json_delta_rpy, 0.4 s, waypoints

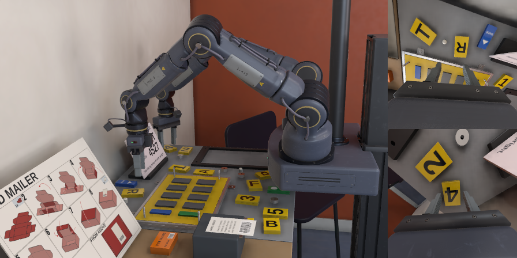R 618 -291 830, 0 0 -100, 58 82 0, 54. L 569 178 902, 0 0 -100, 17 -99 0, 54. Base. Camera 90 1421 1413, 22 -93 -28, -97 -22 -4

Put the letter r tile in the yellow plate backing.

{"right": {"position": {"x": 0.2, "y": -0.1, "z": -2.0}, "rotation": {"roll": 0.0, "pitch": 0.1, "yaw": -0.5}}, "left": {"position": {"x": 36.5, "y": -19.4, "z": -62.9}, "rotation": {"roll": 0.0, "pitch": 0.1, "yaw": 2.3}}, "base": {"forward": 0.1, "left": 0.1, "turn_left": 0.0}}
